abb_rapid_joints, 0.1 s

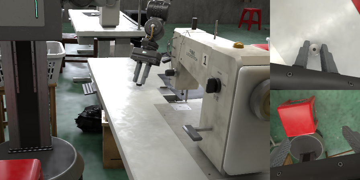R joints 125 28 -121 94 -75 29 152, 554 -260 189, 0 0 -100, 0 -100 0, 110. L joints 16 99 -33 124 -43 5 76, 388 459 36, 34 -34 -88, -70 -71 0, 24. Torso joints 592. Camera 1556 139 446, -91 24 -35, 23 97 5
T_ROB_R: MoveAbsJ [124.8,27.7,-121.0,94.0,-74.7,29.4,151.9], vmax, fine, tool0;
T_ROB_R: g_MoveTo 110.0;
T_ROB_L: MoveAbsJ [15.7,98.8,-33.3,124.4,-42.9,4.8,76.0], vmax, fine, tool0;
T_ROB_L: g_MoveTo 23.7;
Set_torso [592.4];

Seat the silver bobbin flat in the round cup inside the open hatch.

T_ROB_R: MoveAbsJ [124.8,27.5,-121.0,93.8,-74.7,29.5,151.9], vmax, fine, tool0;
T_ROB_L: MoveAbsJ [16.0,97.1,-28.3,119.9,-48.5,9.3,71.6], vmax, fine, tool0;
T_ROB_L: g_MoveTo 19.9;
